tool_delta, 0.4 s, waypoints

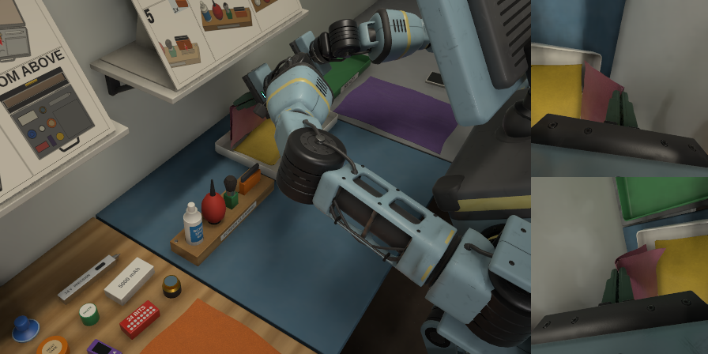R 72 657 1173, -63 65 42, 54 76 -37, 2. L -41 652 997, -63 64 43, -54 -77 35, 2. Base. Camera 1574, 2 66 75, 100 -3 0

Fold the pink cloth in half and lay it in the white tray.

R501501501500500500498 L502499502500501500498 B500500500
